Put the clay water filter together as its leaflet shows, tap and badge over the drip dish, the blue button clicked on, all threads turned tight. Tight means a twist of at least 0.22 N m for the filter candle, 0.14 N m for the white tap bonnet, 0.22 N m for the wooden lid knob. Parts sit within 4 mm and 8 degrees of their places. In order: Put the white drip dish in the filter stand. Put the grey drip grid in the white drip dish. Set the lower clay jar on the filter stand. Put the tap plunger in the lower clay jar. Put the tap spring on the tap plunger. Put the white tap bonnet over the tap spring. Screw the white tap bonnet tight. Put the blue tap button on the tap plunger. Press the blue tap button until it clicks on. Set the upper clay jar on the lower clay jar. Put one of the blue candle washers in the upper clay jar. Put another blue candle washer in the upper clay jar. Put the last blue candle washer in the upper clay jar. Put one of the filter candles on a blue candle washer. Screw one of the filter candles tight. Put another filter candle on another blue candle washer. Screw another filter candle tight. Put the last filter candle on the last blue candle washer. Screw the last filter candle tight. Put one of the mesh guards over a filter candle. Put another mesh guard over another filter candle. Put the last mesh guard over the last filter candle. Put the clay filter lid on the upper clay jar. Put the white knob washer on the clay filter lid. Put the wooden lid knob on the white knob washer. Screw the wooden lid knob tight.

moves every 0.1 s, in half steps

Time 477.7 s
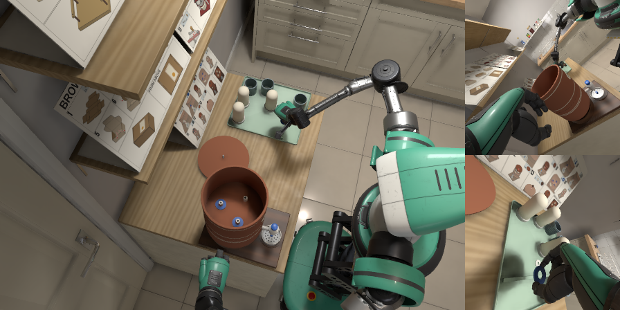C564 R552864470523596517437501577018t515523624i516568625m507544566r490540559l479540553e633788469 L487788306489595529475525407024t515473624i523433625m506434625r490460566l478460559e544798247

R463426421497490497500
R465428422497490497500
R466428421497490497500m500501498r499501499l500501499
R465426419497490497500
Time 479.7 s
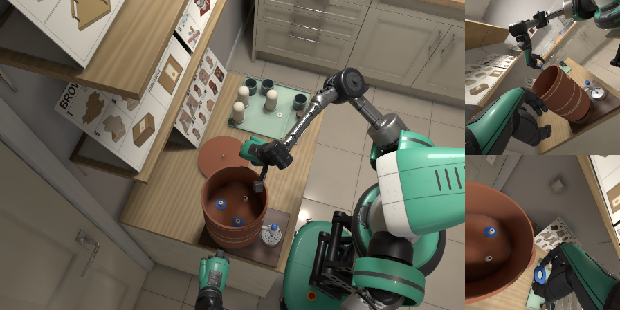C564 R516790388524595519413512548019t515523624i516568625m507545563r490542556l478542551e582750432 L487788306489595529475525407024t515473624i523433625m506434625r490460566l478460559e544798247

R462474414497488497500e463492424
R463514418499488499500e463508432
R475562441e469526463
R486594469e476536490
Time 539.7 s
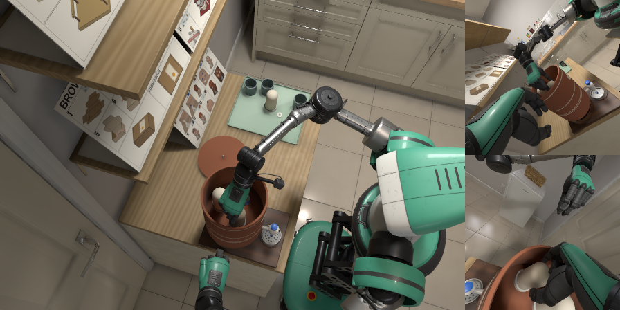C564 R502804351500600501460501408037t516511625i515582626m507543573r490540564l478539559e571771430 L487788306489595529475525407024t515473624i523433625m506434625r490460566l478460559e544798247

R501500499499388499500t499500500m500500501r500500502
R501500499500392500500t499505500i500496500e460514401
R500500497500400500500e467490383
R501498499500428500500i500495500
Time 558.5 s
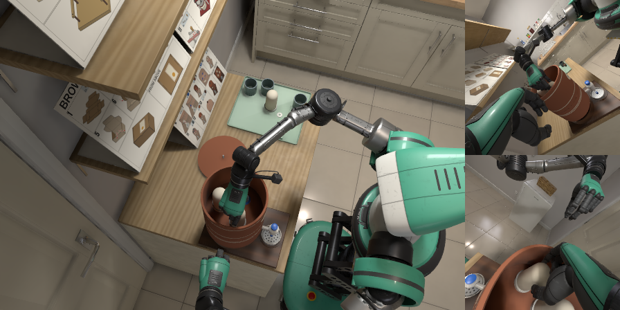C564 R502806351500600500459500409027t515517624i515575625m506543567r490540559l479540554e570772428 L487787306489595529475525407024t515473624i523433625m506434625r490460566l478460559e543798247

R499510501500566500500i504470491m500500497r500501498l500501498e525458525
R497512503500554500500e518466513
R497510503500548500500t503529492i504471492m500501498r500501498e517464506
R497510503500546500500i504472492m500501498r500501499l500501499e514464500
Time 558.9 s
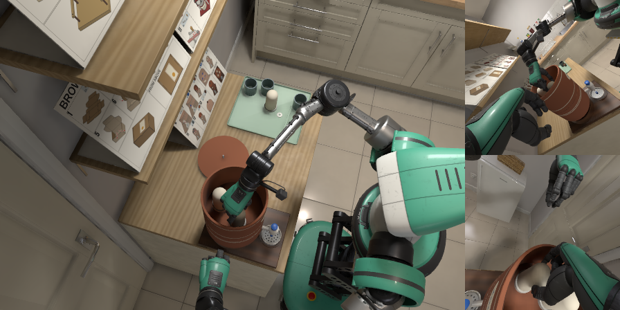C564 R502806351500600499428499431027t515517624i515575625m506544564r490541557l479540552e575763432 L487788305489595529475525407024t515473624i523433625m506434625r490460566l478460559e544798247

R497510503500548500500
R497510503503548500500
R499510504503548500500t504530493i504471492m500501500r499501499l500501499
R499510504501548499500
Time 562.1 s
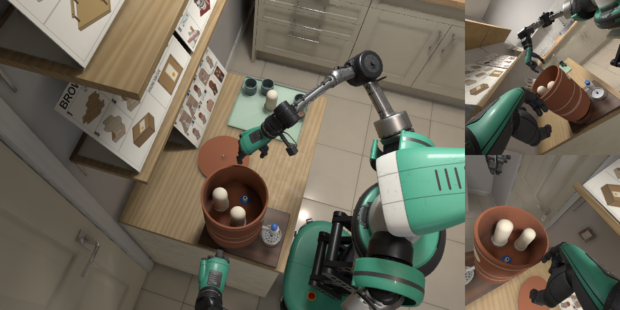C564 R514793396499600499405499470039t515510624i515584626m506544574r490540566l479540559e602757455 L487788306489595529475525407024t515473624i523433625m506434625r490460566l478460559e544798247

R530532609501494499500l500499501e565542548
R530532609e566540541
R531532607501496499500e566540535
R531532607501494499500e561544530
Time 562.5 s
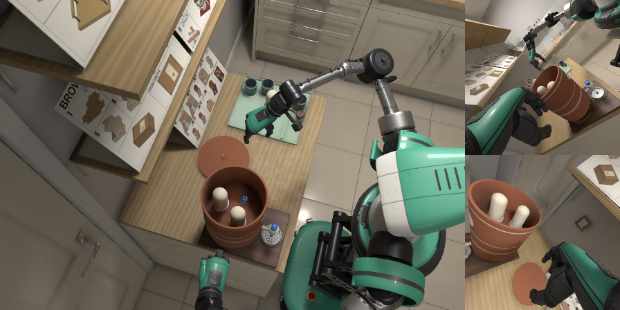C564 R520800418500600499406499467039t515510624i515584626m506544574r490540566l478539559e616766464 L487788306489595529475525407024t515473624i523433625m506434625r490460566l478460559e544798247

R531532607501494499500e561540524
R530532609500494500500e554534517
R528532607500496500500
R528532607501496499500
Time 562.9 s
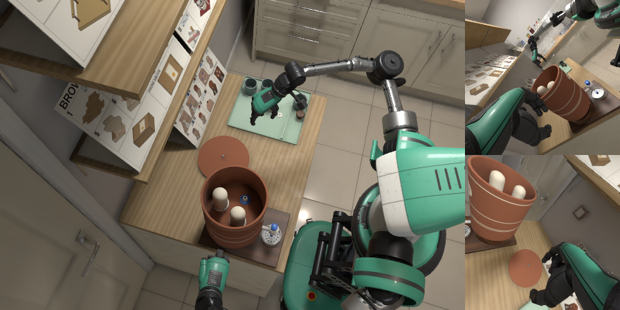C564 R525806438500600499407499464039t515510624i515584626m506544574r490540566l478539559e628774468 L487788306489595529475525407024t515473624i523433625m506434625r490460566l478460559e544798247

R530532609501496499500
R530532609500494500500
R530532609501494501500
R530532606503494500500
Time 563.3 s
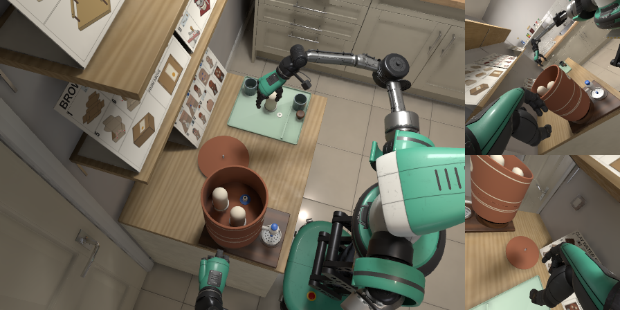C564 R532814463499600500408499460039t515510624i515584626m506544574r490540566l478539559e635779469 L487788306489595529475525407024t515473624i523433625m506434625r490460566l478460559e544798247

R530532606501496499500
R530534606501496499500
R528540605500494500500
R528552599500494500500e493504501
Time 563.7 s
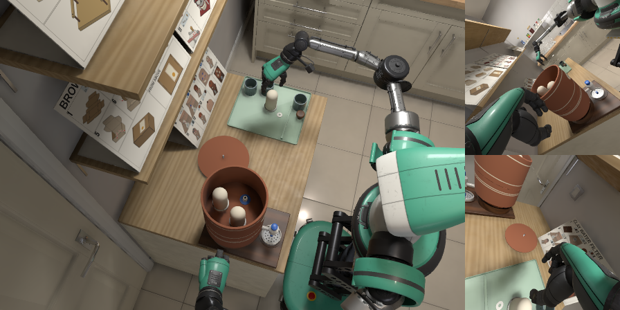C564 R537820482500600500410500457039t515510624i515584626m506544574r490540566l478539559e636782469 L487788306489595529475525407024t515473624i523433625m506434625r490460566l478460559e544798247

R524564592503494500500e487504501
R520580576e482506501
R516594558
R510594533
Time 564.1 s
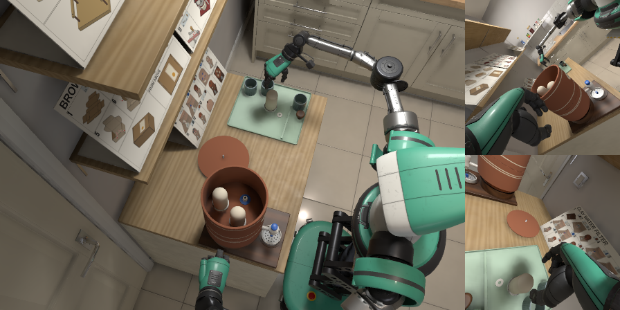C564 R541838499500600500411500455039t515510624i515584626m506544574r490540566l478539559e633783469 L487788306489595529475525407024t515473624i523433625m506434625r490460566l478460559e544798247

R506588514
R503570506
R501550501
R500524500
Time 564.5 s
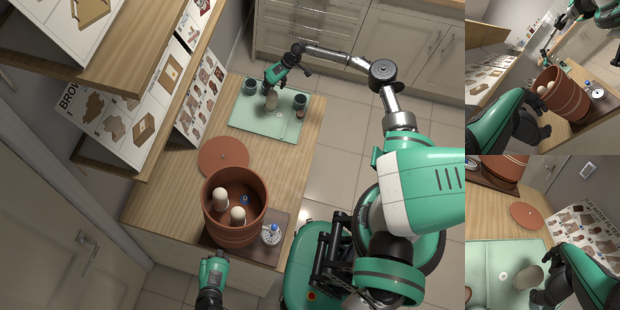C564 R542852500500600501411500455039t515510624i515584626m506544574r490540566l478539559e630787469 L487788306489595529475525407024t515473624i523433625m506434625r490460566l478460559e544798247

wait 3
R501500499
hold
R500500500
hold
R499502499
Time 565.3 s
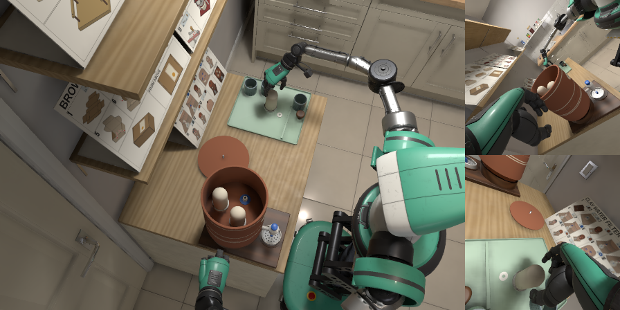C564 R542852500500600501411500455039t515510624i515584626m506544574r490540566l478539559e630787469 L487788306489595529475525407024t515473624i523433625m506434625r490460566l478460559e544798247

R496516499
R493530499
R494532500499498499500
R497524500497496500500t500503500i500498500
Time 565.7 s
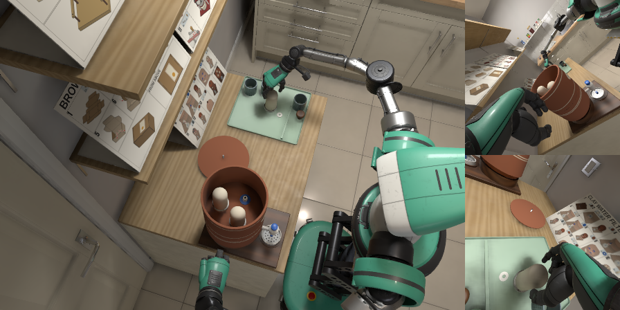C564 R541857500500600500411500454039t515510624i515584626m506544574r490540566l478539559e628789469 L487788306489595529475525407024t515473624i523433625m506434625r490460566l478460559e544798247

R499512499t500505500i500495500
R500506500t500505500
Rt500504500i500495500
Rt500504500i500495500
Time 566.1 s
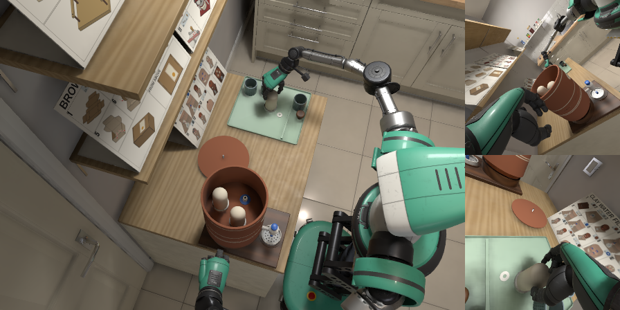C564 R540859500500600499412500453031t515515624i515578626m506544574r490540566l478539559e627790469 L487788306489595529475525407024t515473624i523433625m506434625r490460566l478460559e544798247

Ri500495500
Rt501500500i500498500
Rt501509499i501491498m500500499r500500499l500500499
Rt501518497i502482496m500500497r500500497l501500497
Rt501523496i502478495
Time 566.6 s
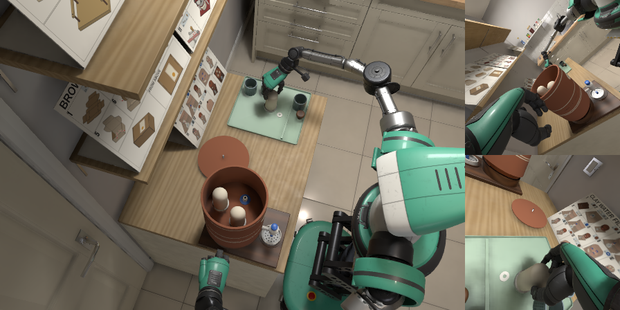C564 R540859500500600500412500453029t515516624i515575625m506544573r490540565l479539558e627789469 L487788306489595529475525407024t515473624i523433625m506434625r490460566l478460559e544798247

R501494499m500500497r500500497l501501497
R500488494t502524495i503477494m500500497r500500497l501501498
R494470475500492500500m500500497l500500498
R487452451500484500500i503477495m500500497r500500497l500500498
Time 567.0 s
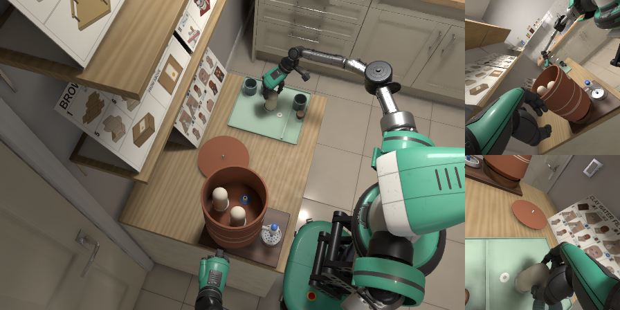C564 R540857498500600499412500452028t515517624i515575625m506544569r490540561l479540555e628789469 L487788306489595529475525407024t515473624i523433625m506434625r490460566l478460559e544798247

R482436431500478500500e508478503
R480430418500474500500t501523495m500500497r500501497l500501498e507476501
R479426414500472500500e500478500
R477428415500472500500m500500497l500501498e496484499
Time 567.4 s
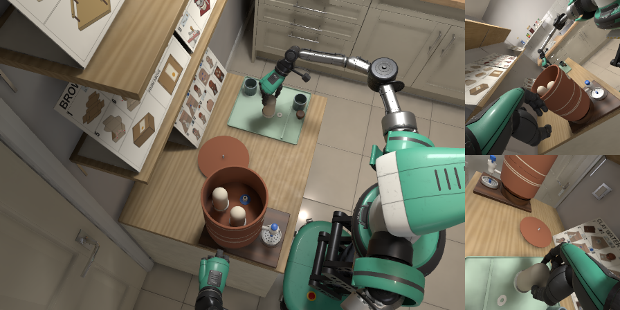C564 R536843483500600500422500437028t515517624i515575625m506544566r490541558l479541553e630785469 L487788306489595529475525407024t515473624i523433625m506434625r490460566l478460559e544798247

R479426417497472500500m500501497r500501499e487480499
R479428417497472500500
R477426415499472499500
R477428415500472500500r499501499l500501499
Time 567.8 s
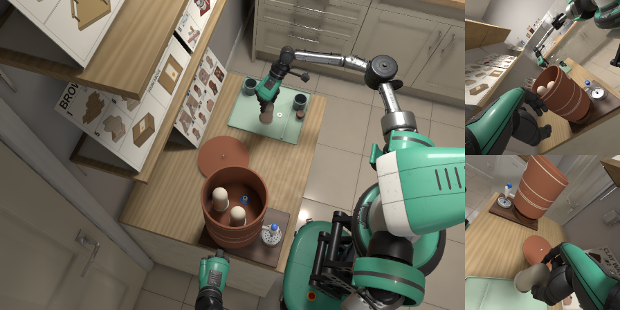C564 R532830468500600500434500425028t515517624i515575625m506545563r490541557l478541551e626781469 L487788306489595529475525407024t515473624i523433625m506434625r490460566l478460559e544798247

R479428414500472500500
R480426415500474500500
R479426417499474499500e460466486
R479428417497472500500
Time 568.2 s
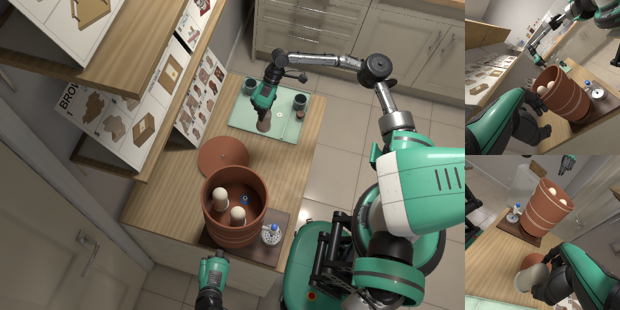C564 R528814448500600500452500412028t515517624i515575625m506545563r490542556l478542551e619776467 L487788306489595529475525407024t515473624i523433625m506434625r490460566l478460559e544798247

R479428417499472501500
R477428415500474500500
R477426415500474500500
R479428417499472499500e439462465
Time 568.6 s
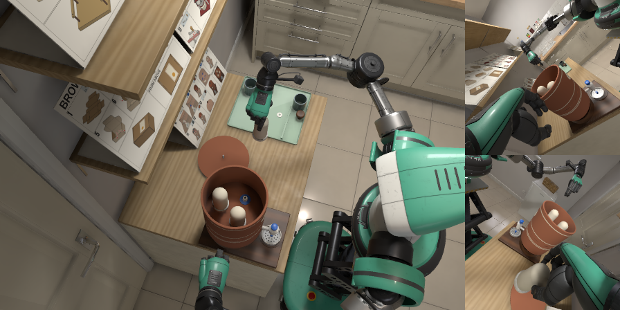C564 R523799431500600500470500405028t515517624i515575625m506545563r490542556l478542551e608769462 L487788306489595529475525407024t515473624i523433625m506434625r490460566l478460559e544798247

R479428417500472500500e439458459
R479426417500472500500
R479426414499474501500
R480428415499474501500
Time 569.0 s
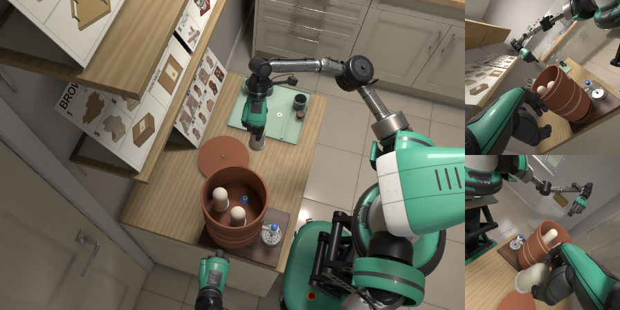C564 R519785414500600500489500401028t515517624i515575625m506545563r490542556l478542551e595762453 L487788306489595529475525407024t515473624i523433625m506434625r490460566l478460559e544798247

R480428415500472500500e439464431
R479428417500472500500e439460419
R477428415500472500500e441462407
R480430415500472500500
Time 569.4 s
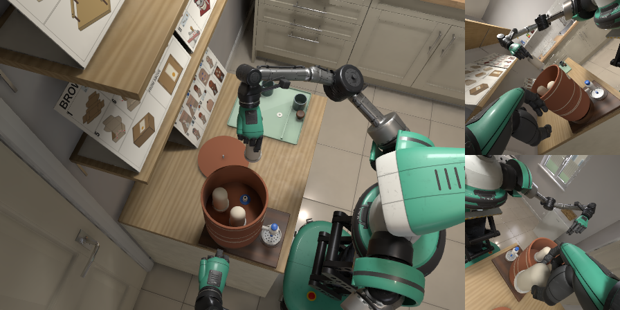C564 R515772399500600500507500400028t515517624i515575625m506545563r490542556l478542551e583754437 L487788306489595529475525407024t515473624i523433625m506434625r490460566l478460559e544798247

R482442419500472500500
R480454424500472500500
R482482428500474500500
R483516429501476501500
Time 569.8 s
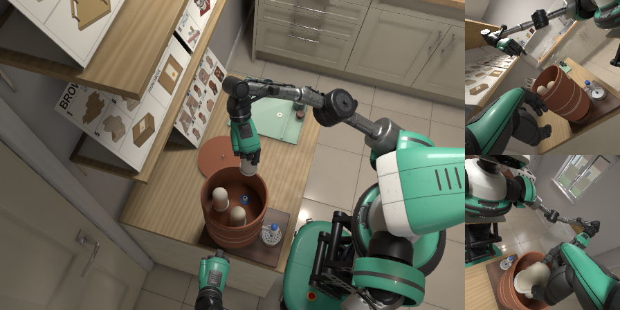C564 R511761380500600499529499404028t515517624i515575625m506545563r490542556l478542551e572751412 L487788306489595529475525407024t515473624i523433625m506434625r490460566l478460559e544798247

R486554446501484501500
R491582466e497528548
R497600489500492500500e501538569
R501608501499480499500e496544547
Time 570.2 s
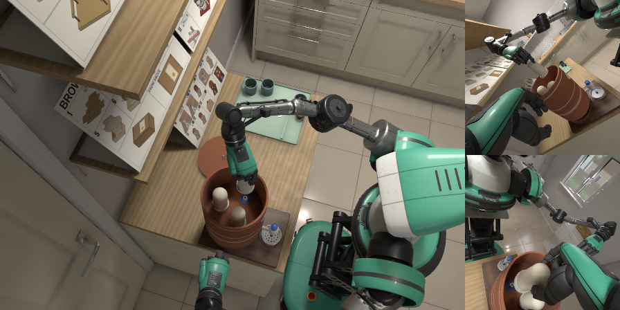C564 R509776372500600501537501407028t514517624i515575625m506545563r490542556l478542551e570757414 L487788305489595529475525407024t515473624i523433625m506434625r490460566l478460559e544798247

R501604501497470500500e487542521
R501592499499464501500
R501572496500464500500
R501552499500464500500
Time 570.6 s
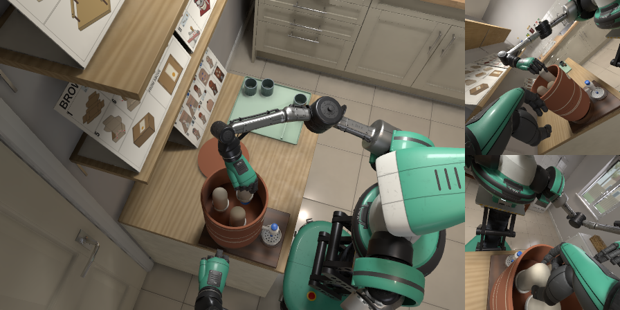C564 R509796372500600500558500419028t514517624i515575625m506545563r490542556l478542551e567765416 L487788306489595529475525407024t515473624i523433625m506434625r490460566l478460559e544798247

R501532501500472500500
hold
R501500501500496500500
hold
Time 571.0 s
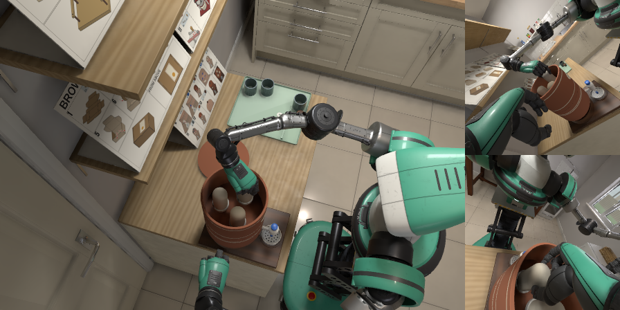C564 R509800372500600499568499427028t514517624i515575625m506545563r490542556l478542551e566768413 L487788306489595529475525407024t515473624i523433625m506434625r490460566l478460559e544798247

R501498499
hold
hold
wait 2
R501502501
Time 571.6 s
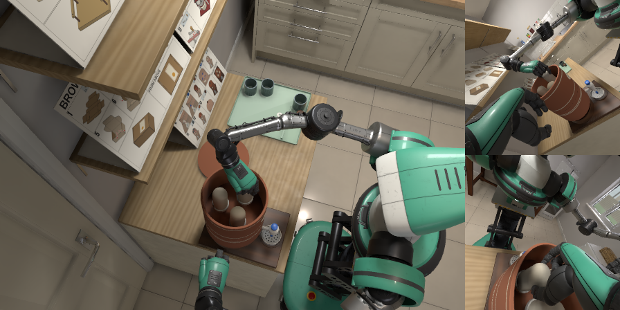C564 R509800372500600499568499427028t514517624i515575625m506545563r490542556l478542551e566768412 L487788306489595529475525407024t515473624i523433625m506434625r490460566l478460559e544798247

R501504501
R501504501
R501504501
R501508501
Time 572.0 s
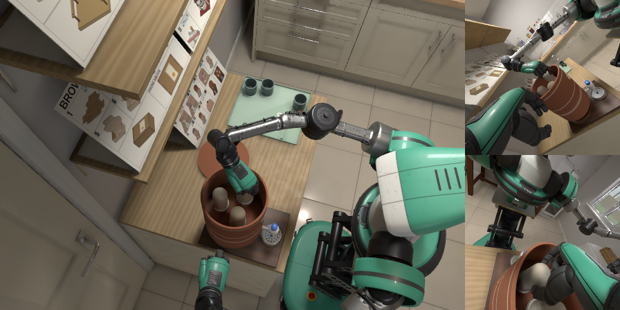C564 R509801372500600499568499427028t514517624i515575625m506545563r490542556l478542551e566768413 L487788306489595529475525407024t515473624i523433625m506434625r490460566l478460559e544798247

R501508501
R500508500
R500508500
R501508499
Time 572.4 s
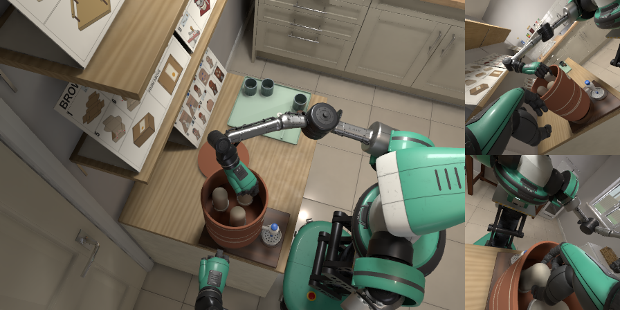C564 R509804372500600499568499427028t514517624i515575625m506545563r490542556l478542551e566769414 L487788306489595529475525407024t515473624i523433625m506434625r490460566l478460559e544798247

R501508499
R500508500
R500498500
hold
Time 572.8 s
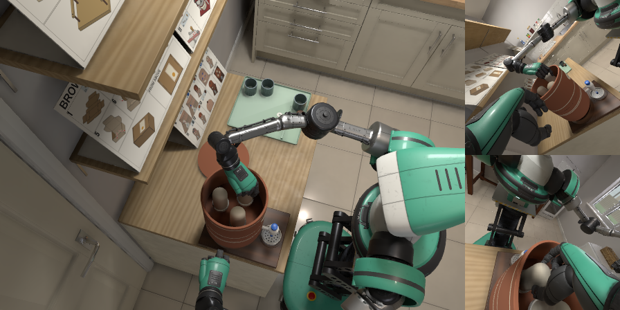C564 R509804372500600499568500427028t514517624i515575626m506545563r490542556l478542551e566770414 L487788305489595529475525407024t515473624i523433625m506434625r490460566l478460559e544798247

hold
hold
hold
hold
R499500501501534501500
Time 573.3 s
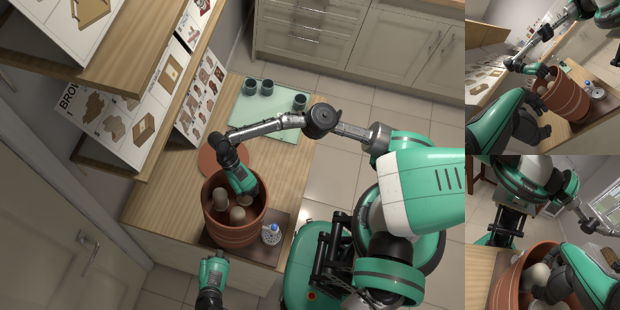C564 R509804372500600499568500427028t514517624i515576626m506545563r490542556l478542551e566770414 L487788306489595529475525407024t515473624i523433625m506434625r490460566l478460559e544798247

R499500501501570501500t501520496i503478495r500501499
R499500501501596501500t500519496i502479495e551486607
R499500501500606500500t500518497i502480496
R497500503499612501500t501517497i502481496e571466593
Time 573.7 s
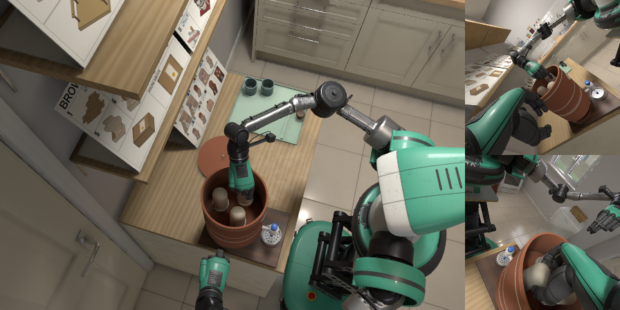C564 R509804372500600501506501400028t514517624i515576626m506545563r490543556l478542551e574767433 L487787306489595529475525407024t515473624i523433625m506434625r490460566l478460559e544798247

R497500503499612501500
R497500503499612501500t501516497i501482496e569442549
R497500503499610501500
R499500504500608503500e557410494
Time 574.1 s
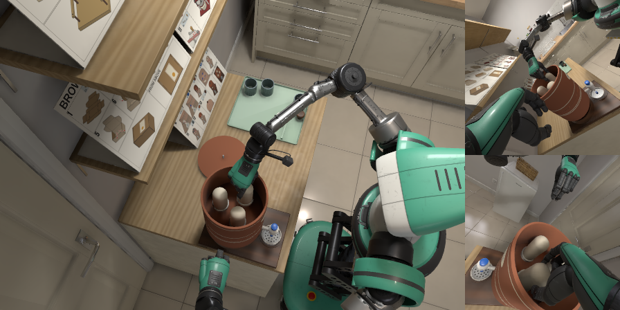C564 R509804372500600500435500424028t515517624i515575625m506545563r490543556l478542551e587757443 L487788305489595529475525407024t515473624i523433625m506434625r490460566l478460559e543798247

R497498506500604503500i502483497
R499498504501602501500e538392434
R497498506501604501500
R497498506501608501500e504436417
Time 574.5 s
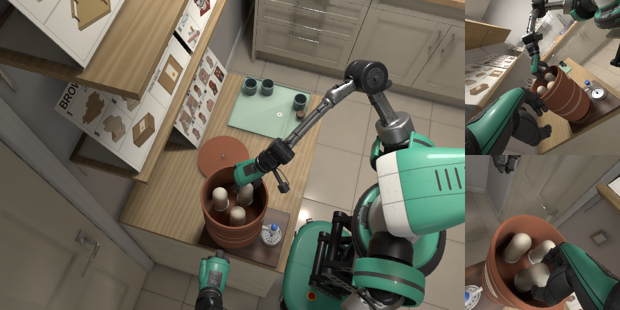C564 R508805372500600501401500486029t516516624i516575626m506545563r490543556l478542551e595736432 L487788305489595529475525407024t515473624i523433625m506434625r490460566l478460559e544798247

R497498506500610500500e486466424
R497498506499604501500e469490435
R499498504501596501500t499515498i500485497e456512451
R501498504501568501500t500507499i500494499e456526476
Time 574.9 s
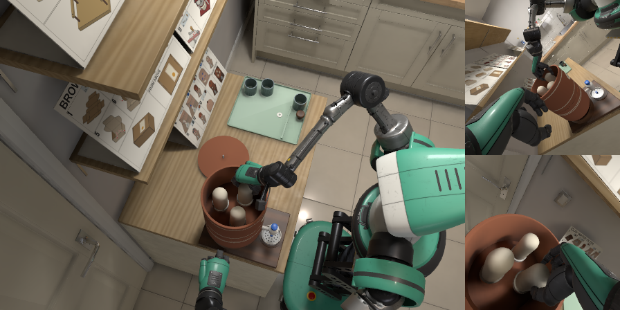C564 R508805372500600500415500553029t515515624i516574626m506545563r490543556l478542551e590733419 L487788305489595529475525407024t515473624i523433625m506434625r490460566l478460559e544798247

R501498504500534500500t500501500i500501500e472524497
R501500504500486500500t500501500i500502500e490524533
R503500503499444499500t501500500i500503500
R503500500500412497500t499500500i500504500
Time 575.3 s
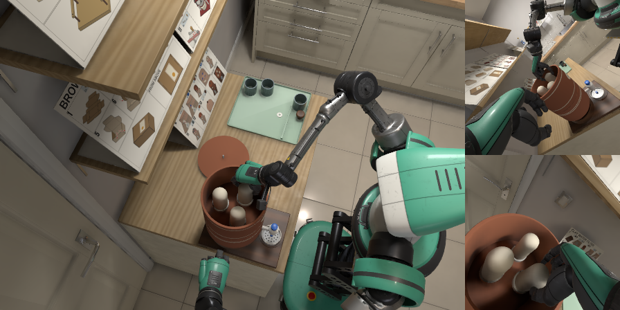C564 R508804372499600501411499545033t516513624i516576626m506545563r490543556l478542551e587738424 L487788305489595529475525407024t515473624i523433625m506434625r490460566l478460559e544798247

R503502500499396499500t499498500i500505500e524544592
R500502500499390499500i500504500m500499505r500498504l500498504
R500500497499390499500m500499506r500499503l500499503
R500500497499392499500t499500500m500500506r500498507l501498506e490594564
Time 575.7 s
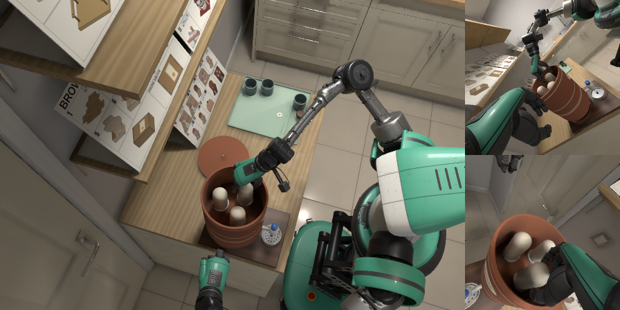C564 R509804372500600502406501465035t516512624i516581626m506544568r490541559l478541554e590749441 L487788306489595529475525407024t515473624i523433625m506434625r490460566l478460559e544798247

R500502497497392500500i499501500m500500506r500499504l501500503e475614548
R501502501496392499500m500500505l500500503
R501502504496390499500r500500502l500500502
R500498503497388500500m500500502r500500502
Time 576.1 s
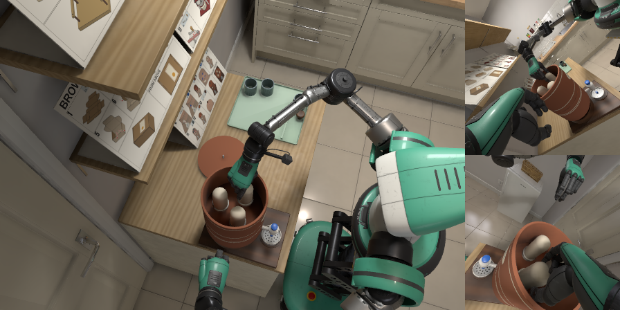C564 R508805372500600502455501411035t515513624i515582626m506544573r490540563l478540558e584768445 L487788306489595529475525407024t515473624i523433625m506434625r490460566l478460559e544798247

R500500500497386500500t499497500r500500502
R501498499499388499500t500499500r500500502l501500501e435526424
R501500499499388499500r500500502
R500498497499394499500t500505500i500495500l501499501e446490395
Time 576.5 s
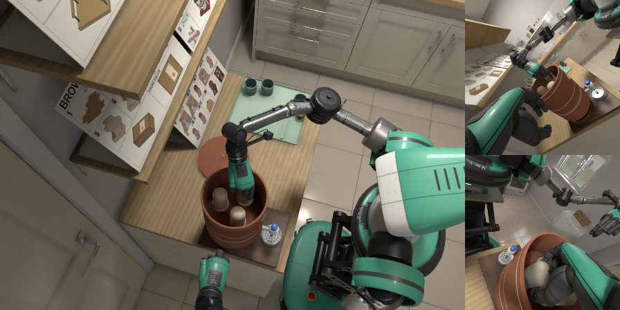C564 R509805372499600500532501405036t515512624i515582626m506544574r490540566l479540559e572775432 L487788306489595529475525407024t515473624i523433625m506434625r490460566l478460559e543798247

R500498497500402497500l500499501
R501496499501428499500t500505500i500495500
Rt500504500i501500500
R501500501500510500500t501500500i500498500
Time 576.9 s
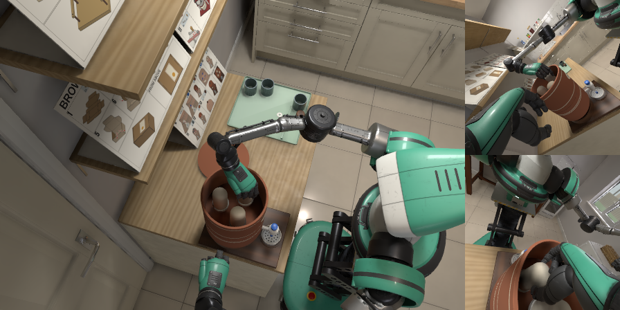C564 R509805372500600500566500425030t515516625i515579626m506544574r490540566l478539560e565773415 L487788305489595529475525407024t515473624i523433625m506434625r490460566l478460559e544798247

R500500503500550500500t500506499i501493499m500500499r500500499l500500499
R500500503500580500500t501512498i501486498m500500497r500500497l501500497e541500598
R500500503501598501500t501516497i501483497
R500500503500608503500t502514498m500500497r500500497l501501497
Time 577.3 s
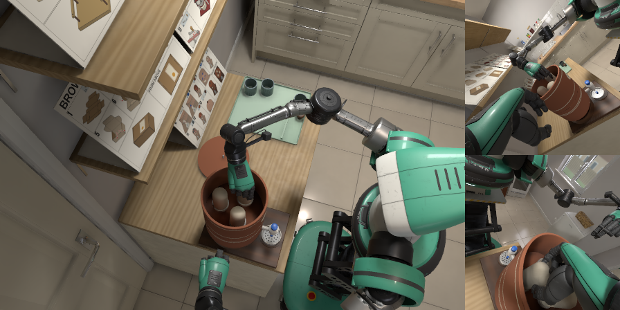C564 R508805372500600501516501401028t515518624i515577625m506544571r490540563l479539557e571773430 L487788306489595529475525407024t515473624i523433625m506434625r490460566l478460559e544798247

R500500503499612501500t502515498i502482497m500500497r500500497l501501497e565482590
R500500503499612501500m500500497
R500500503499612501500m500500497r500500497l500500498e562448551
R500500503500612503500t501515497m500500497l500500498
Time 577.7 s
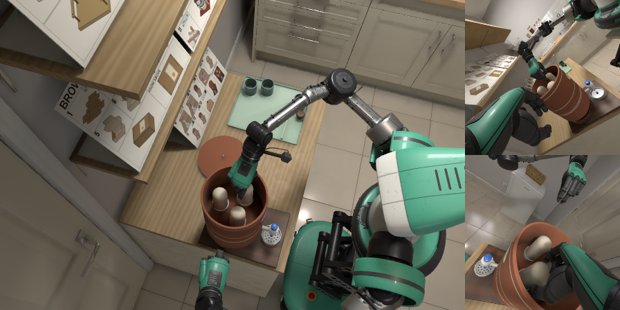C564 R508805372501600501442501418027t515518624i515577625m506544568r490540560l479540554e583767445 L487788306489595529475525407024t515473624i523433625m506434625r490460566l478460559e544798247

R500498503500610503500m500500497r500501497l500500498
R500498503500606503500e528424483
R499498501500604503500m500500497r500501498l500501498
R499498501500606503500e500426443
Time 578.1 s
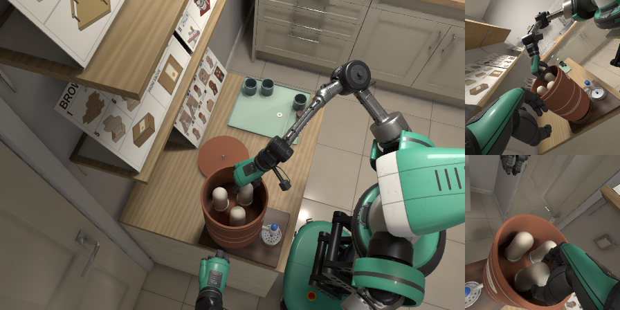C564 R509805372500600501402500479028t516517624i516576625m506544564r490541557l479541552e589752443 L487788305489595529475525407024t515473624i523433625m506434625r490460566l478460559e544798247

R499498501499610501500
R500498503499608501500t500516497m500501499r499501499l500501499e479446417
R500496503501600501500
R499496501501580501500t500510499i501491499r500501500
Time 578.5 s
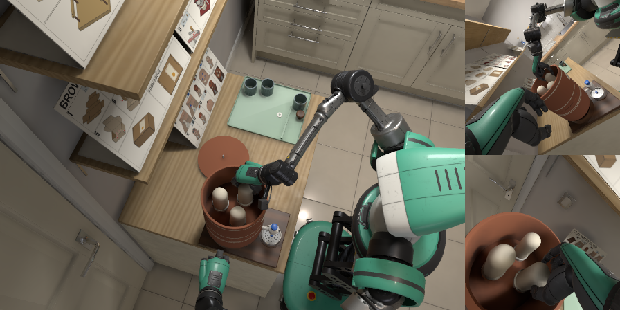C564 R509805372500600500413500549029t516516624i516575626m506545563r490542556l478542551e586742427 L487788305489595529475525407024t515473624i523433625m506434625r490460566l478460559e544798247

R499496501501546501500t500502500i500499500m500499500r501499501l500499500
R500496503500506500500t501500500i500501500
R500498503499460499500t502500500i500502500e516504535
R501500501499424499500t501499500i500503500
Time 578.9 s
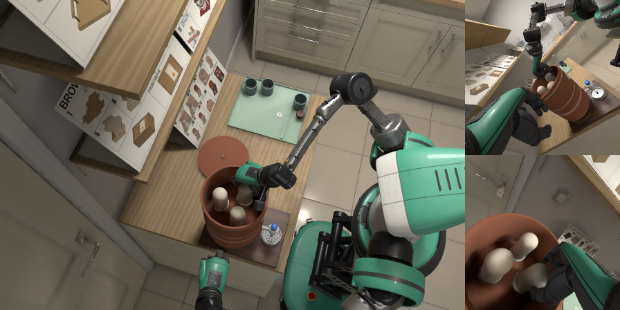C564 R508805372500600501413500550032t517514625i516577626m506544563r491541557l478541551e585741425 L487788305489595529475525407024t515473624i523433625m506434625r490460566l478460559e544798247

R501502501499400499500t499499500i500503500
R500502500499392499500t499497500i500504500e526550585
R500502500499390499500t499498500m500500504r500500502l500500502
R500500497499392501500i499502500m500500506l501499503
